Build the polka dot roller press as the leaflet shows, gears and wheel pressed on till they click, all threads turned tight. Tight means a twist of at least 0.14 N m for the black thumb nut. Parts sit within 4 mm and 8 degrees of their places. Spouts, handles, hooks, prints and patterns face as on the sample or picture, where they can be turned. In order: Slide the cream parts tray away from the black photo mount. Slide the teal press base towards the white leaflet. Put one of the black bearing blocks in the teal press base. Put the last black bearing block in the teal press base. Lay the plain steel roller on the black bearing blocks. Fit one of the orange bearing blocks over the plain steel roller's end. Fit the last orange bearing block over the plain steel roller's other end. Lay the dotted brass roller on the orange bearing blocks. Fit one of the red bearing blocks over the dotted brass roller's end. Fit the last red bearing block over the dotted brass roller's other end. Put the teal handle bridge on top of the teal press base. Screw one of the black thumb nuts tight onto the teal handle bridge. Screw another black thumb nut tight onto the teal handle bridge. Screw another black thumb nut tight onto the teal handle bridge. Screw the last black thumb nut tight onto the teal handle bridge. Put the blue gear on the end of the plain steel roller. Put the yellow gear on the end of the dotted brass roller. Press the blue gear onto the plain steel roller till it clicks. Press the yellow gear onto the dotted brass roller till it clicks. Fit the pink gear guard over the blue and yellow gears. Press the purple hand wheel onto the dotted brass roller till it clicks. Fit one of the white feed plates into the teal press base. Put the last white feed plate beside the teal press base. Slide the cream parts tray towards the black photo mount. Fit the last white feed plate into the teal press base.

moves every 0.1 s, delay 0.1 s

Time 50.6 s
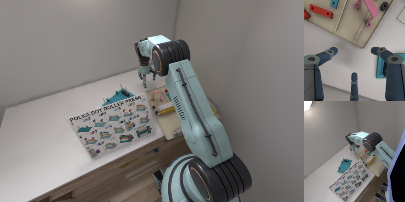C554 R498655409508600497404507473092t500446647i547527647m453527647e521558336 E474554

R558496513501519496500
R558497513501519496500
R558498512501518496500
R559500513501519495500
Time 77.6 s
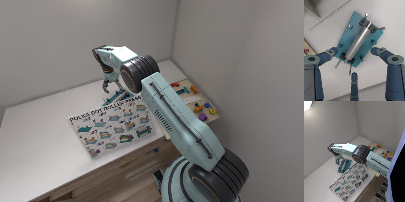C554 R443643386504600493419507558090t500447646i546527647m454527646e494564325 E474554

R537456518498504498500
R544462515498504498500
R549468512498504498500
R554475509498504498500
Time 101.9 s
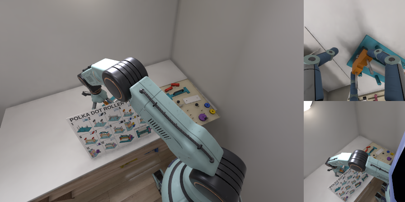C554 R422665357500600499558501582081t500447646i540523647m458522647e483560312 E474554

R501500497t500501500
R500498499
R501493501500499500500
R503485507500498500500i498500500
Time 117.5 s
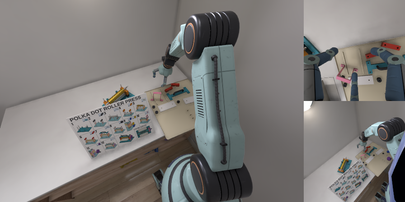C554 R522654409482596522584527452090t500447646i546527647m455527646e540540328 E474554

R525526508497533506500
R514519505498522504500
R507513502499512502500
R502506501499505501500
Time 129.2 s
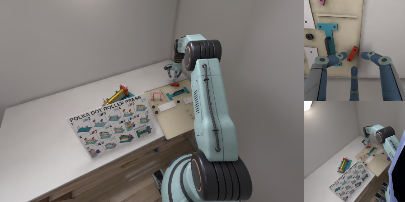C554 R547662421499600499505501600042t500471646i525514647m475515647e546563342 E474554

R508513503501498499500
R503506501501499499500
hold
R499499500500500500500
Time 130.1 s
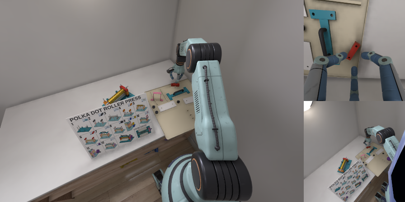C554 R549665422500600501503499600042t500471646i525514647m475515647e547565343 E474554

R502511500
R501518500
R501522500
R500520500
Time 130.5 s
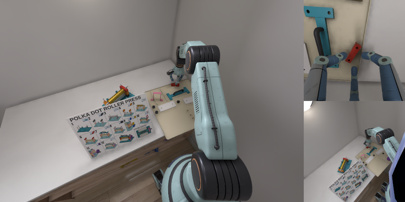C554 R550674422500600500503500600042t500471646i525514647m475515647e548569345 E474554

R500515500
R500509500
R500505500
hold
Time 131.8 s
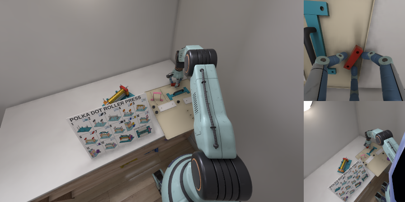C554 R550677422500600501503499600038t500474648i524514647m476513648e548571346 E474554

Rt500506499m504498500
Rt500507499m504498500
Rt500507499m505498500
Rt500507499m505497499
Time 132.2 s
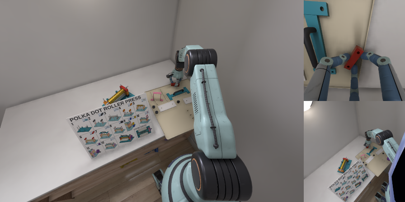C554 R550677422500600501503499600030t500480648i523513647m481512648e548571346 E474554

Rt500507498m505496498
Rt500508498m506495498
Rt500510497m505493497
Rt500511496m505492497
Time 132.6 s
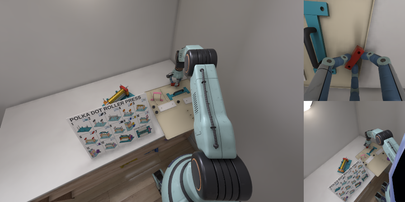C554 R550677422500600501503499600028t500482648i523513647m482512648e548571346 E474554

Rt500512494m504491497
hold
R500497500
R497493499500501499500
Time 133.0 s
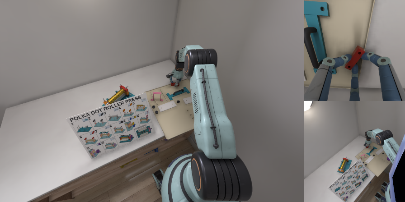C554 R550676422500600501503499600028t500484647i522515647m481513648e548571346 E474554

R490484496500503499500t500501500
R481476491500504500500t500502499
R470471485500506500500t500504499
R459470480499507500500t500508497i500497500
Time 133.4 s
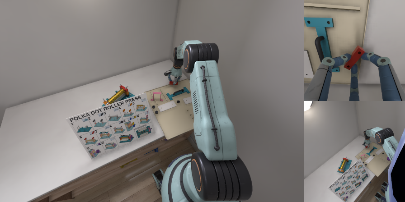C554 R542667418500600501509499600028t500481648i522515647m481510648e543561342 E474554

R451472476499507500500t500511495
R447475474500507500500t500513494
R446478473500507500500
R445481473499507501500
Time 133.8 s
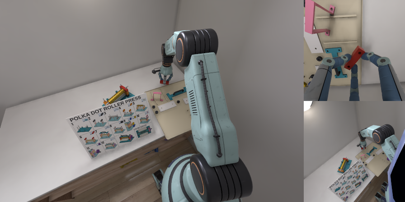C554 R516655405501600501521499598028t500483647i522515648m481511648e532548333 E474554

R445483474499507501500
R444484474500506500500
R443485472500506500500
R444487473499507500500
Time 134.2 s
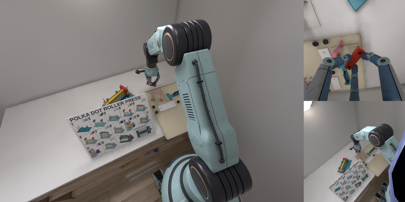C554 R494649395501600501529499596028t500483647i522515648m481512648e521541325 E474554

R443488473499507501500
R443489473500506501500
R444490472500506500500
R443491473500507500500
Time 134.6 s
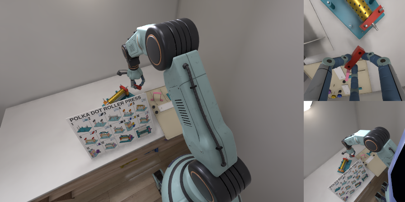C554 R469643382501600501539499592028t500483647i522515648m481512648e510539318 E474554

R443493473500507501500
R443495473500507501500
R444500473500507501500
R446505474500508500500
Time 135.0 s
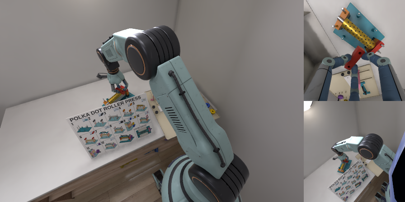C554 R444641370500600501549499587028t500483647i522515648m481512648e499542313 E474554

R455509478500507500500
R464512483500506501500
R478511490500505501500
R489509495
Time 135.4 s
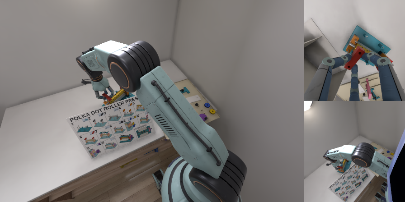C554 R427646362501600501558499582028t500483647i522515648m481512648e490550311 E474554

R496505498
R499501499500500501500
hold
hold
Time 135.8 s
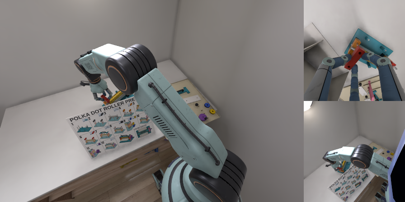C554 R427647362500600501558499582028t500483647i522515648m481512648e489550310 E474554

hold
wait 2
R499500500500499500500
R499501500501498500500
R499502500502497500500
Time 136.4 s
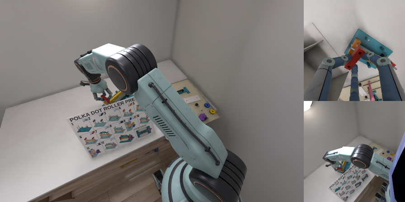C554 R426647362500600502557499582028t500483647i522515648m481512648e489550310 E474554

R499502500503496500500
R499502500503497500500
R499503500502498500500
R500504500
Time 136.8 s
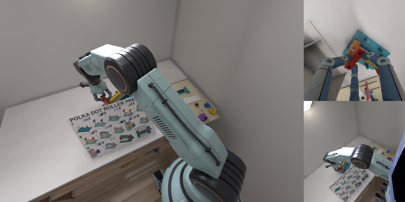C554 R426648362499600506553496585028t500483647i522515648m481512648e488550309 E474554

R500506500
R500511500
R500516500
R500519500
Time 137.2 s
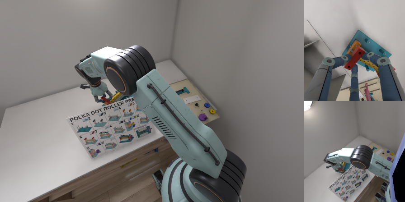C554 R426653362499600506553495585027t500484647i522516648m481512647e487552310 E474554

R501520500
R501521500t500508497m503494499
R501518501i500497500
hold
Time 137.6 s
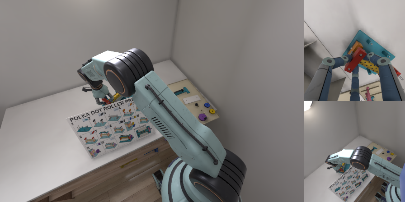C554 R426659361500600505553496585027t500484647i522516648m482513648e487554311 E474554

Ri500498500m503494498
Rt500509496
hold
hold
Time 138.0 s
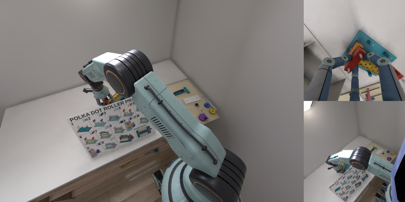C554 R426659361500600505553496585027t500484647i522516648m483513648e486554311 E474554

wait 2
R500499501499500500500
R499499501
R499500501499500500500
R500501501
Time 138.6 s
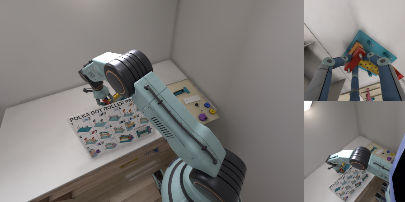C554 R426659362500600504553496585027t500484647i522516648m482513648e486555312 E474554

R500503501
R500504501
R499505501
R499505501
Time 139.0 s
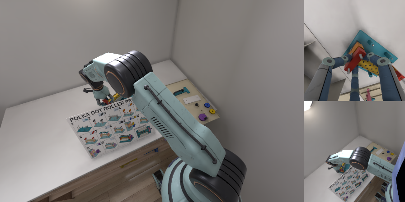C554 R426660362500600504553497585027t500484647i522516648m482513648e486556312 E474554

hold
R500504501t500508497m503497499
hold
Ri500499501
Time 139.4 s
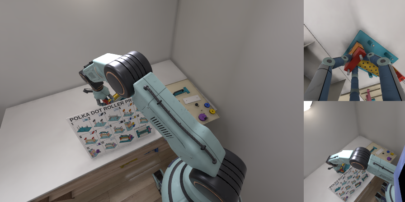C554 R426660362500600504553497585028t500484647i521516648m481513648e486556312 E474554

hold
hold
hold
hold
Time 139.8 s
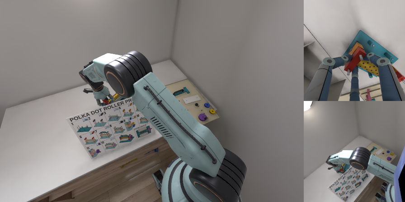C554 R426660362500600504553496585028t500484647i521517648m481513648e486556312 E474554

hold
hold
hold
hold
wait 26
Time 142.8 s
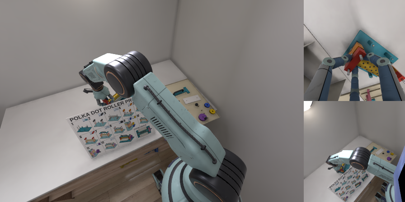C554 R426660362500600504553496585028t500484647i521517648m481513648e486556312 E474554

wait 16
Rt500507497m503497499
Rt500503499i500499500m501499500
Rt500499500i501500500m499500500
Rt500497500i503502500m497501500
Rt500496500i505503500m496503500
Rt500489499i507503499m494504499
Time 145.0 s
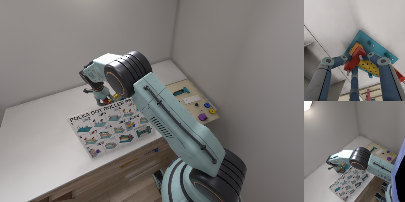C554 R426661362500600504553497585034t500480647i524518648m478514648e486556312 E474554

Rt500489499i504499499m494503499
Rt500493500i499496499m498500499
Rt500499500i497496499m501498499
Rm502498500
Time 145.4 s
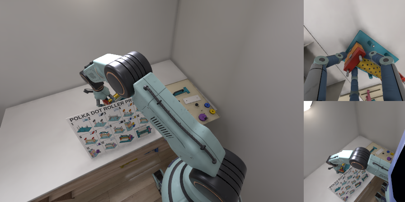C554 R426661362500600504553497585044t500471647i526516647m474515647e486556312 E474554

Rt500502500i498498500
R500496500499499500500
R502491500
R507482502500497500500
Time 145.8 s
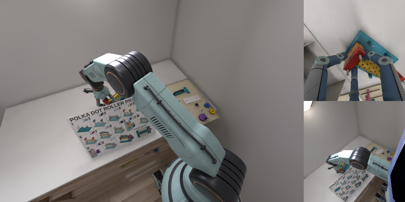C554 R427658362500600503551497586040t500472646i524514647m476514647e486555312 E474554

R514473504500494500500
R527467507500492500500
R539465511499489500500
R549470515499488499500
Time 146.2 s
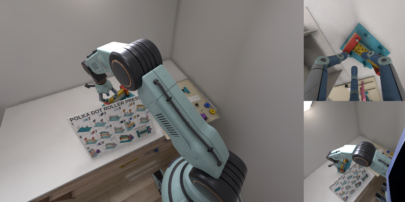C554 R437646365499600503541498591040t500473646i524514647m476514647e495544311 E474554

R555478517499488499500
R559485517499487499500
R560491518499487499500
R561496518500488499500
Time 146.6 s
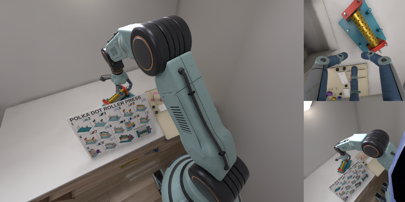C554 R463638373499600502522498597040t500473646i524514647m476514647e509533311 E474554

R562499518500488499500
R562501518499488499500
R561504518499489499500
R560506518500489499500
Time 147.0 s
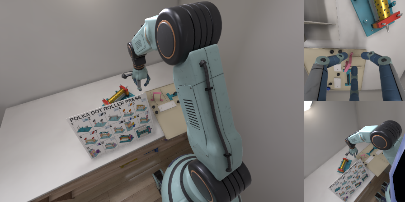C554 R490639381499600501505499600040t500473646i524514647m476514647e522529313 E474554

R561508518500488499500
R561510518500488499500
R560512518499488499500
R560515518499488499500
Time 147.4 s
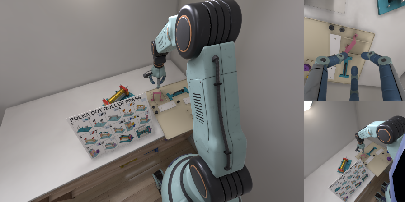C554 R517643389499600500487499599040t500473646i524514647m476514647e532531319 E474554

R559517518500488499500
R558521517500487499500
R554525516500487500500
R545527514500488500500
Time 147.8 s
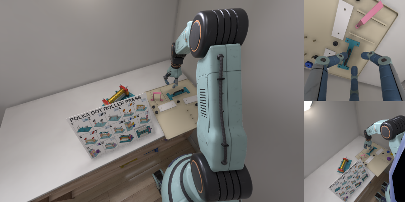C554 R542652396499600500468500595040t500473646i524514647m476514647e543538327 E474554

R535527510500489499500
R522521506501492499500
R511514503501495499500
R504507502
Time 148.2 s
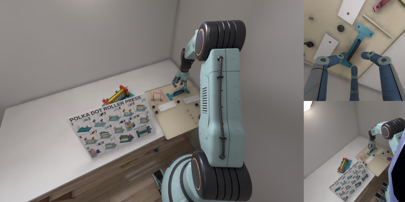C554 R553662400500600500456500590040t500473646i524514647m476514647e548544332 E474554

hold
hold
hold
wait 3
R500504500t500501500i498499499m502499499
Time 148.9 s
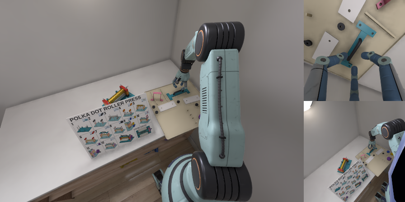C554 R553662400501600500456500590040t500473646i524514647m476514647e548545333 E474554

R500510500500501500500t500504499i493496498m506496498
R499517500t500504500i497498500m504498500
R499520500t500503499i496498499m504498499
R500519500t500499501i501500501m499501501
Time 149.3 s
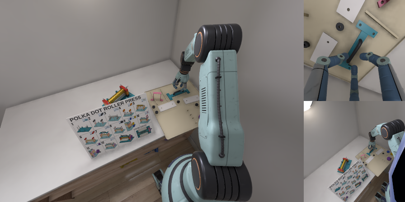C554 R553669400501600500457500590030t500476646i520512646m480512646e548548335 E474554

R500514500t500500501m499500501
R500509500
R500504500
hold
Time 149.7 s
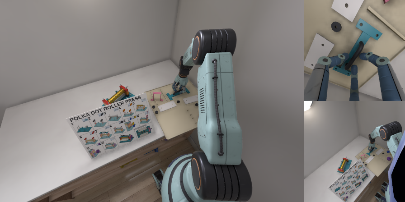C554 R553673400501600500457500590032t500476647i521512647m479512647e548551337 E474554

hold
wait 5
Rt500504501i497498501m503499501
hold
Rt500504501m503498501
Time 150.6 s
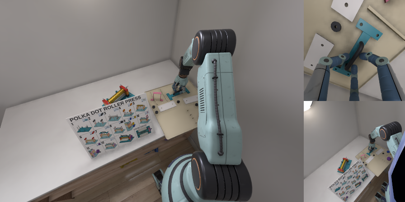C554 R553673400501600500457500590027t500479648i519511648m481511648e548551337 E474554

Rt500505500i497499500m503498500
Rt500505500i496498500m504498500
Rt500506499i496498500m504498500
Rt500507499i496498500m504498500
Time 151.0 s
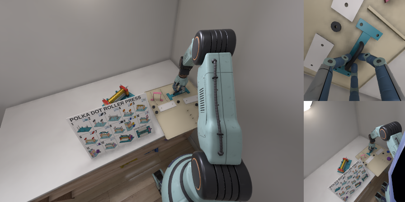C554 R553673400501600500457500590019t500484648i516509648m484509648e548551337 E474554

Rt500507498i495497499m505497498
Rt500508497i495496498m506496497
Rt500510496m505496498
Rt500511495i497496498m504496498
Rt500511495m503496499
Rt500512494i497496499
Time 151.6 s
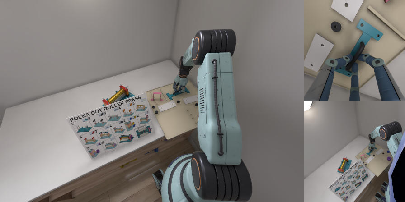C554 R553673400501600500457500590016t500487648i514510648m486510648e548551337 E474554

R500497500
R499491500
R496480499
R492468498500498500500
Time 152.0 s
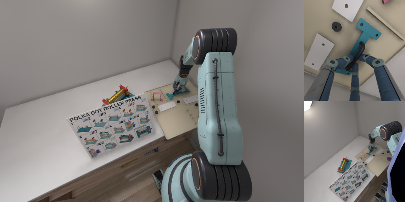C554 R552669400501600500457500590016t500489647i515512649m486511649e548548335 E474554

R484457497500497500500
R476451496499496500500
R466452494499495500500
R458457492500494500500
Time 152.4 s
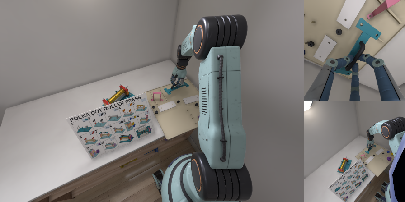C554 R542649398501600500452500587016t500489647i515512649m486512649e543537326 E474554

R451463491500494500500
R447469490499494501500
R445475490499493501500
R442479489499493500500
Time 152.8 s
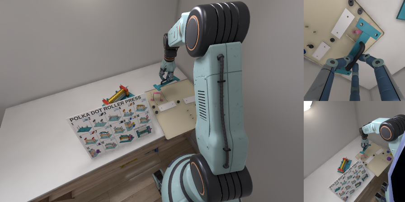C554 R519635393500600500443500582016t500489647i515512649m486512649e533530319 E474554

R440483489499494500500
R440486489500494501500
R439490489500493501500
R439493489499493500500
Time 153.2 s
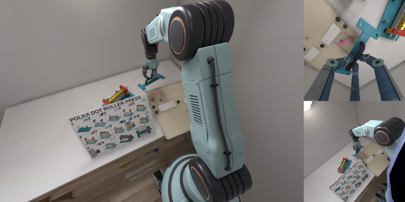C554 R493629388501600500435501576016t500489647i515512649m486512649e523531315 E474554

R438497489499494500500
R438500488500494501500
R439503488500493501500
R440507489500493501500
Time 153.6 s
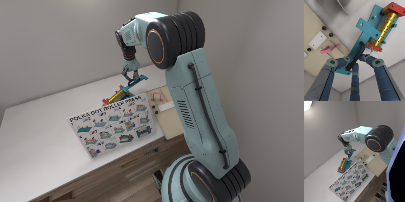C554 R466629383501600499428501569016t500489647i515512649m486512649e511537316 E474554

R442514490500493501500
R446519491500493501500
R456524492500493501500
R468524494500494501500
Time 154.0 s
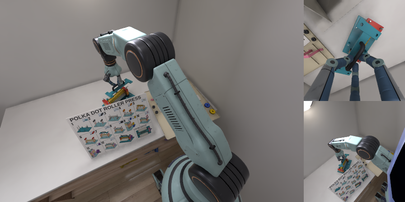C554 R441639378501600499420501560016t500489647i515512649m486512649e498549317 E474554

R482518496500496501500
R492512498
R497506500500499500500
hold
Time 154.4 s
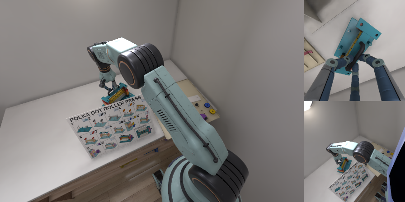C554 R437643378501600499418501558016t500489647i515512649m486512649e494554318 E474554

hold
hold
hold
hold
hold
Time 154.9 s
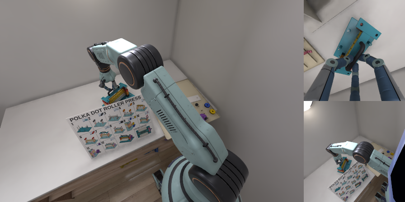C554 R437643378501600499418501558016t500489647i515512649m486512649e494554318 E474554

hold
R500499501499500500500
R499499503
R499501503499500500500
R499502501
R500502500
